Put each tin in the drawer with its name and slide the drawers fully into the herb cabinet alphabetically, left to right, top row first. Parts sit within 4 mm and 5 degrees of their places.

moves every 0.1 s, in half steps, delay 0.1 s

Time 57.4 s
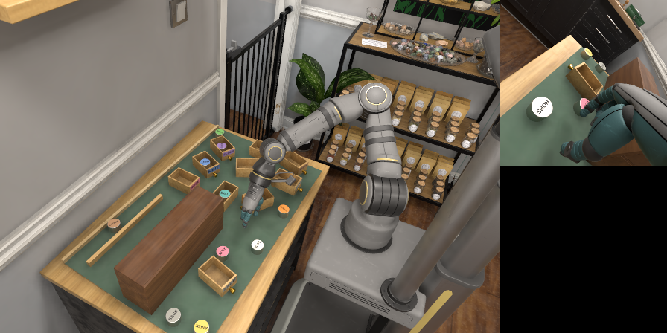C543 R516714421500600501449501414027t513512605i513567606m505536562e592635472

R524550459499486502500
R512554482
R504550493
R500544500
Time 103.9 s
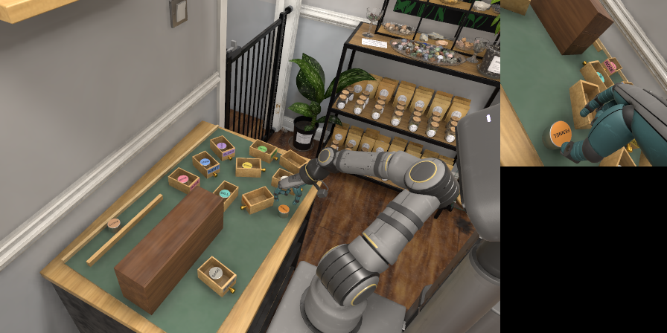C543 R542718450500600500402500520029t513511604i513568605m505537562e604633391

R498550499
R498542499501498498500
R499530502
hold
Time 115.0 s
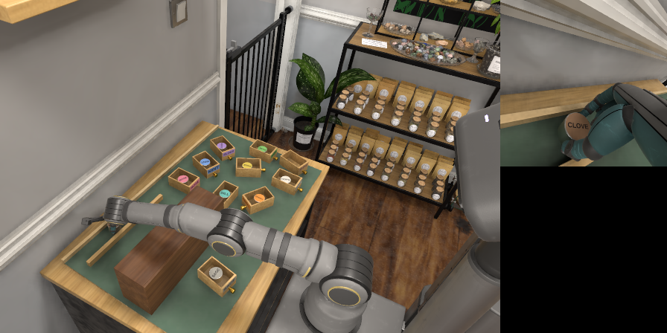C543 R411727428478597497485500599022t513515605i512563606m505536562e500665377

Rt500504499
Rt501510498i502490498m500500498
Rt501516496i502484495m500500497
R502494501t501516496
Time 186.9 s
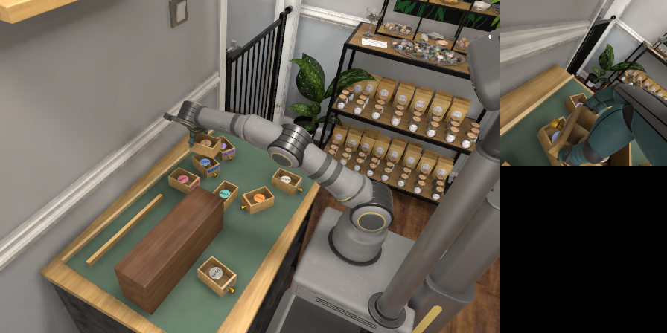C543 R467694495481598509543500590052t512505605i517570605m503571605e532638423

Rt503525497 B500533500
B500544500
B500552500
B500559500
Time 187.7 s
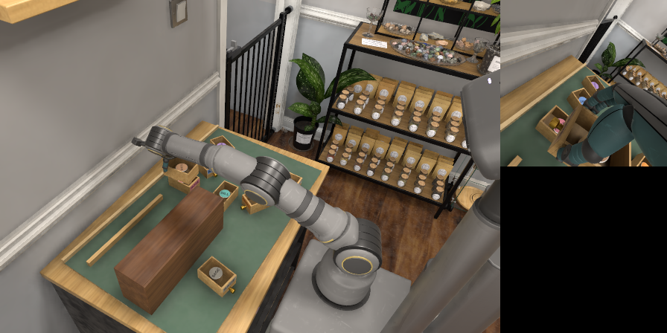C543 R448694457481598509543500590052t514505605i517570605m503571605e512638382

B500567500
B500563500
B500556500
B500548500
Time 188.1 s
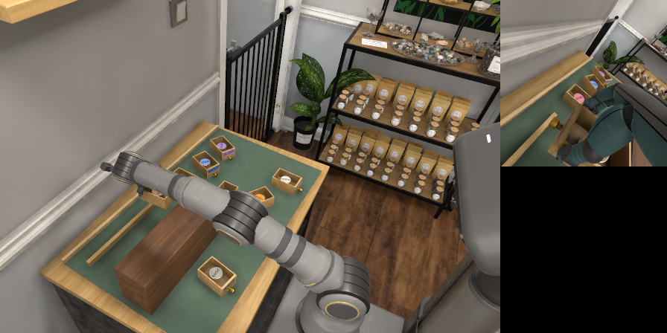C543 R437694435481598509543500590052t514505605i517570605m503571605e503638364

B500538500
B501528500
B500516500
hold
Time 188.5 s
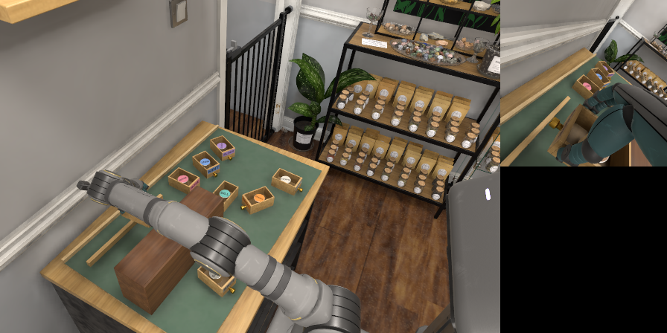C543 R429694419481598509543500590052t514505605i517570605m503571605e494638347

hold
hold
Rt500525497
hold
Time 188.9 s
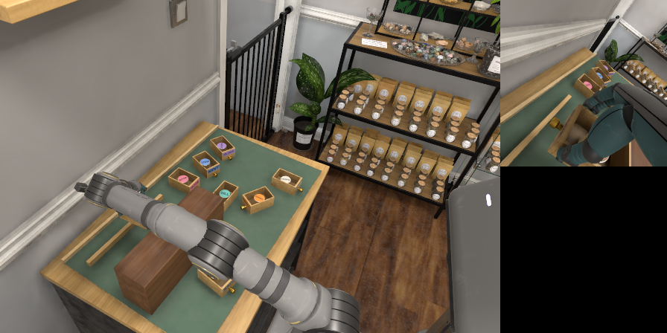C543 R429694419481598509543500590052t514505605i517570605m503571605e495638347

hold
R503510502
R504520500
R507534500
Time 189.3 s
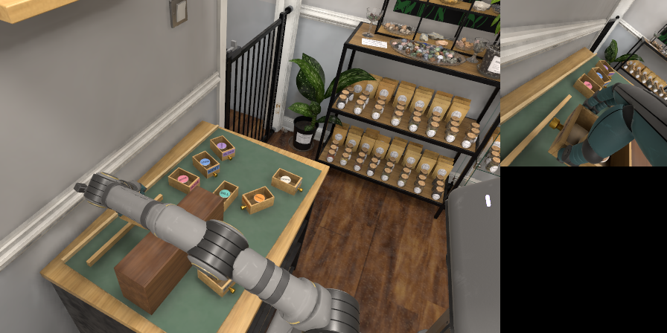C543 R429694419481598509543500590052t513505605i517570605m503571605e495638347

R509540501
R509538501
R509526501
R507514500
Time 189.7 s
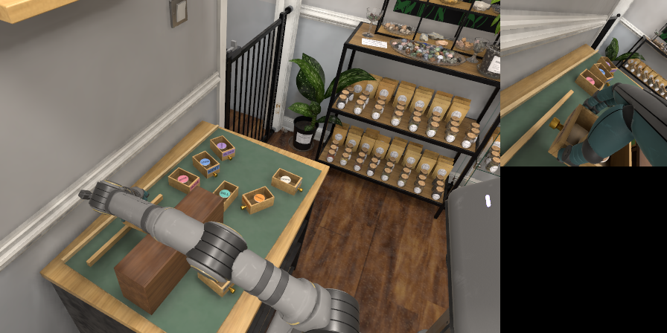C543 R431701419481598509543500590052t513505605i517570605m503571605e494639347

hold
hold
hold
R504490500505504510500
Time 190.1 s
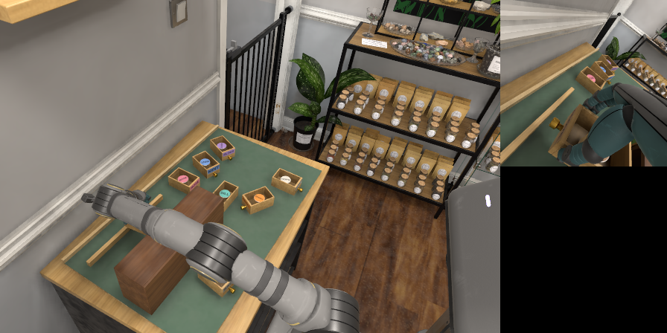C543 R431703419481598509543500590052t513505605i517570605m503571605e494639346

R510484499509508520500
R514484497509508520500
R516492494
R513498494
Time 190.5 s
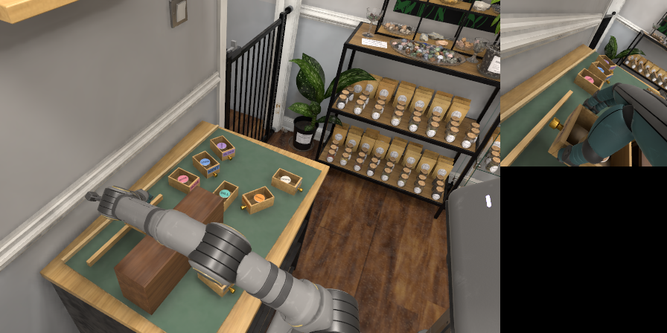C543 R433701419472595514546500589052t512505605i517570605m503571605e496635343

R510498495
R504494493
R503492492t502525497i500484498m500492499
R503496495497504493500
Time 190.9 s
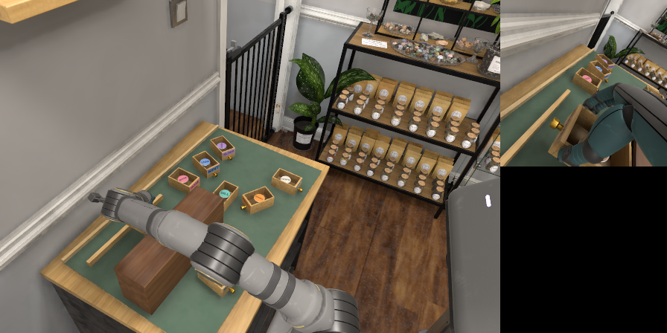C543 R434700418472595514546500589052t512505605i518570605m503571605e497632341

R507504500493510488500
R511510502491514485500
R513510501493512486500
R512506500495508490500
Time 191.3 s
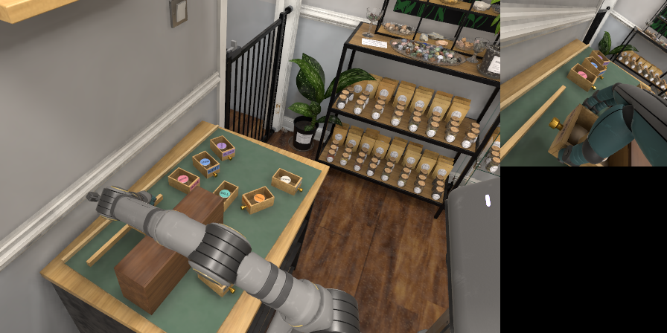C543 R435701417479597512551500586053t512506605i518570605m503571606e496634343

hold
Rt504525497
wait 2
R507500500
R515500495
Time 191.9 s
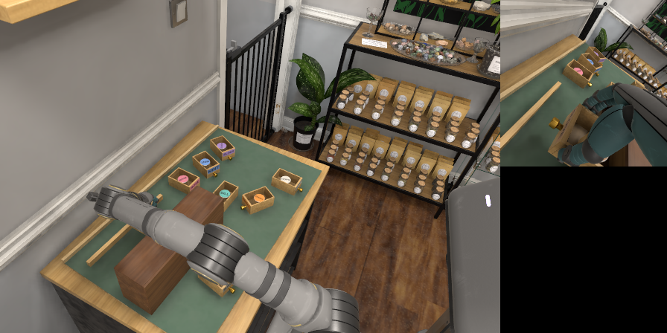C543 R437702417482598511553500585053t512505605i518570605m503571606e495636344

R530502486
R543500478
R546500477
R539500480
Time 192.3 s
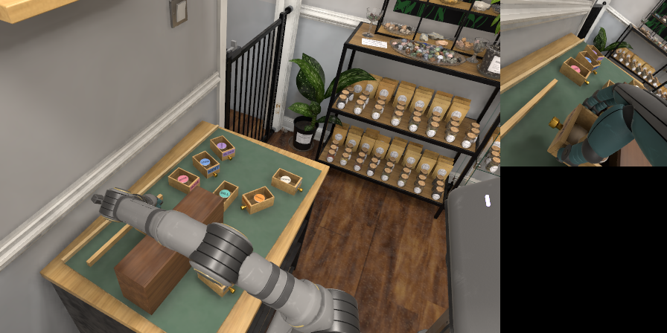C543 R441702416482598511553500585053t513505605i518570605m503571606e497632341

R525500487
hold
hold
hold
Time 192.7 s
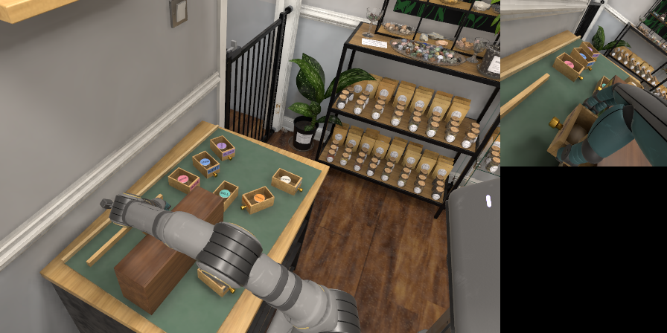C543 R446702413482598511553500585053t514505605i518570605m503571606e500628338

Rt502519498i499488499m500494499
Rt501506500i500496500m500498500
Rt500499500i500501500m500501500
Rt500499500i500501500m500501500
Rt500498500i500502500m500502500
Rt500498500i500502500m500502500
Rt500495500i500507500m500506500
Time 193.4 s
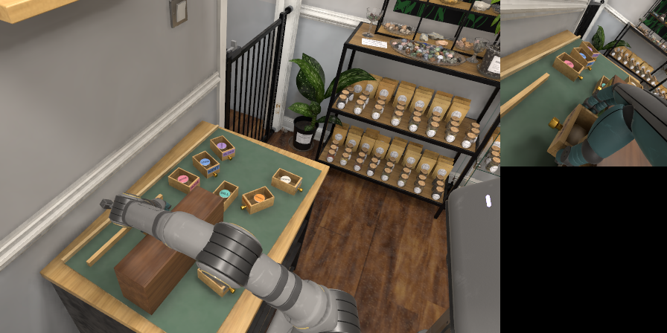C543 R446702413482598511553500585058t513503605i518572605m503573606e500628338

hold
Rt500499500
hold
R498500503
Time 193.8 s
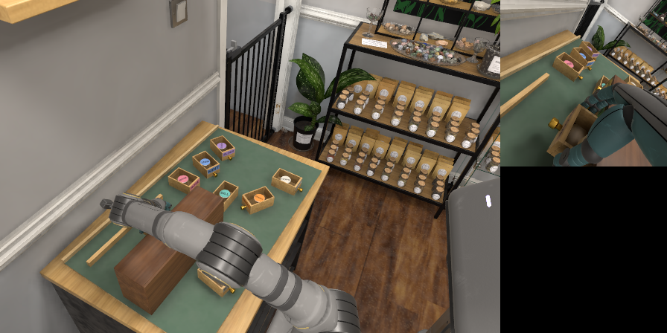C543 R446702413482598511553500585067t513499605i518579605m503578606e500628338

R480500513t499501500
R454502523
R430508516
R419518500
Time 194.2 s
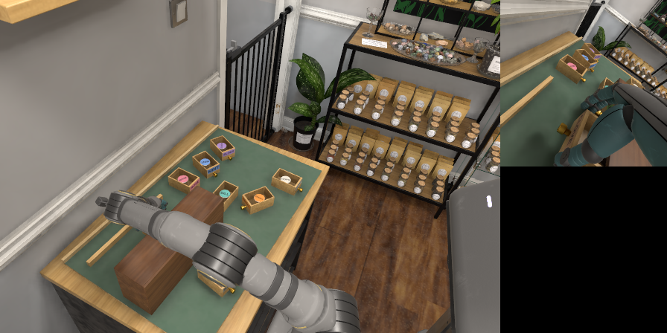C543 R439703415482598511553500585066t513500605i518579605m503579606e496634342

R432522480
R454520468501500503500
R486512467
R511504472
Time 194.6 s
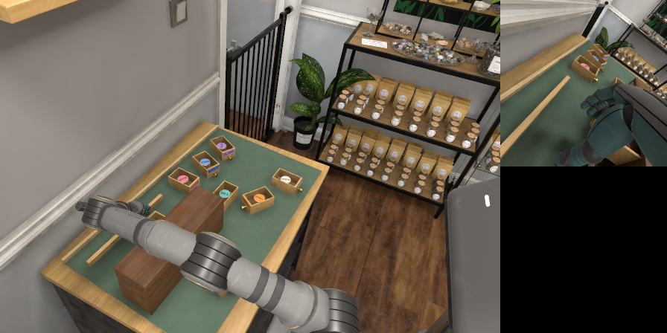C543 R430706412482598511553500585066t513500605i518579605m503579606e492641343

R538498475
R552498472
R551498473
R537498479m500500499
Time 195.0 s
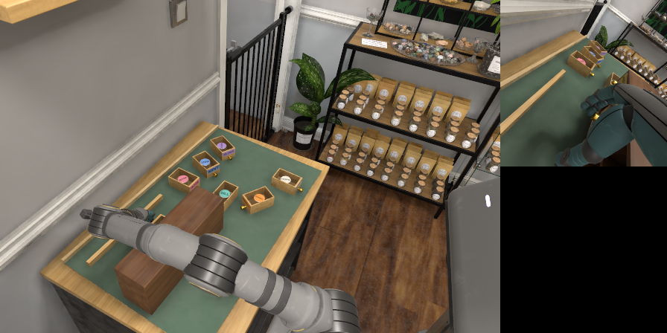C543 R437706406481598512553500585066t513500605i518579605m504579606e495633336

R521500490
hold
hold
hold
R498494506500498500500t500498500i500502500m499502500
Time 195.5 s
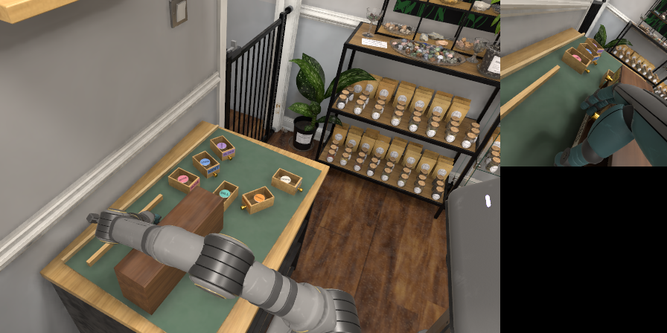C543 R439706405481598511553500585066t513500605i518579605m504579605e497631335

R499486513500494500500
R503472525500486500500m499503501
R513458535500476500500m500501501
R530446546500466500500
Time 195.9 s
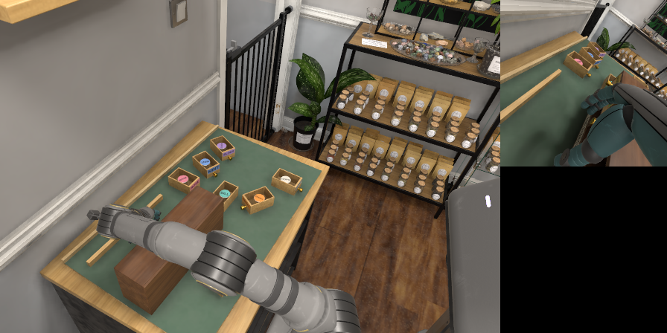C543 R439704407481598510549500587070t512498605i518581605m503581605e498630336

R544442550502458501500m500499500
R550446551501456503500
R552454553501454503500
R552468553500454500500
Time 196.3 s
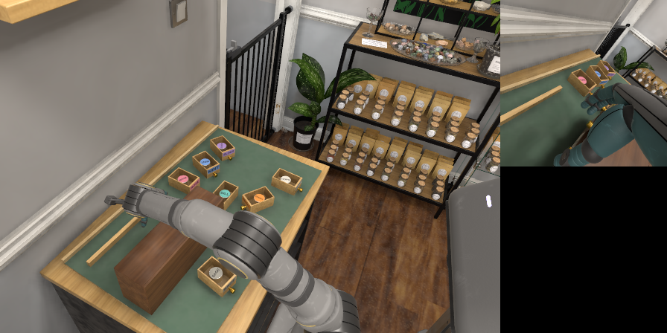C543 R448693416478597505523500597070t512498605i518581605m503581606e509619340

R552480553500454500500
R552490553500454500500
R552496553499454502500
R552498553499454502500
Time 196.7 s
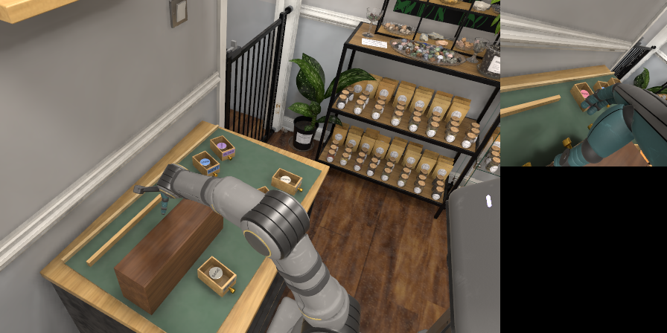C543 R455691424477597499499500600070t512498605i518581605m503581605e517615344

R552500553499454502500
R552498553501452503500
R552500553502452501500
R553498554502452501500
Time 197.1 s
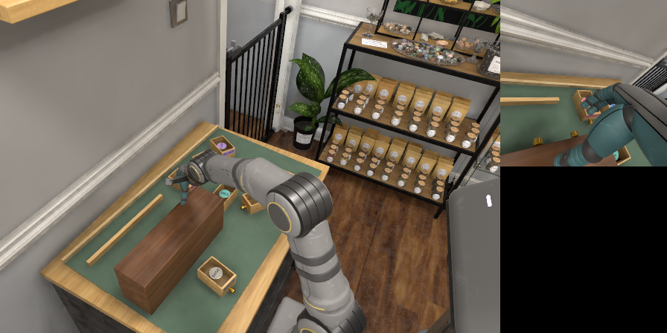C543 R464691432477597492471501596070t512498605i518581605m503581605e527613354

R553498554500454500500
R553498554499454502500
R552502553499452502500
R552514553499454502500
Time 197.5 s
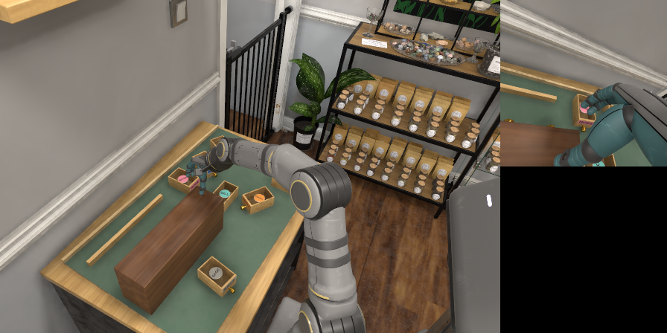C543 R475691442480597486443500582070t512498605i518581605m503581605e540617368

R550530551499454502500
R546558547499458502500
R543584544499460502500
R539602539500464500500
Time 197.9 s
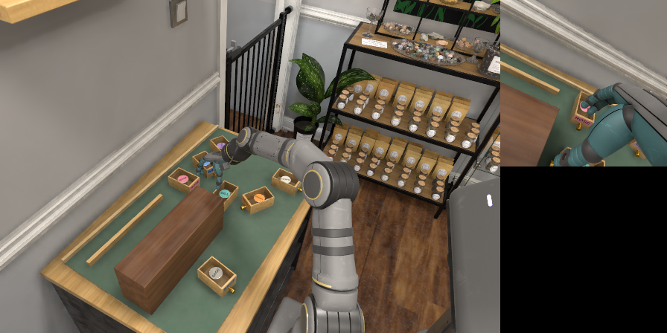C543 R483699450484597480424500564070t512498605i518581605m503581605e547627380

R535606534500468500500
R526596526500476500500
R520582517500484500500
R510564511502490501500
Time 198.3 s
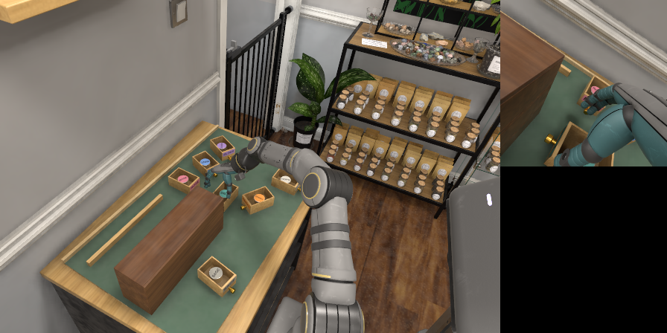C543 R488715455487597478415500552070t512498605i518581605m503581605e549638388

R505552503
R500538500
R498528499
R498516499
